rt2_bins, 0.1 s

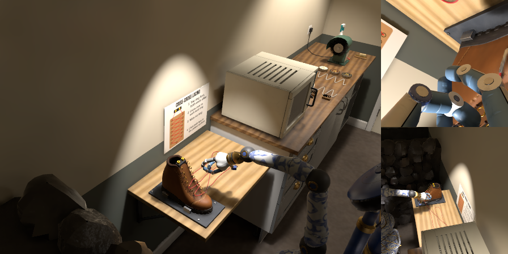R 646 -82 958, 81 6 -59, -10 99 -3, 15, tips 0 28 101, 9 5 146, -7 4 147. Base. Camera 121 1125 2038, 38 -75 -54, -87 -48 5

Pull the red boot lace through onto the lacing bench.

0 123 137 130 130 127 125 230 128 128 128 128 128 128 128 128 128 128 128 128
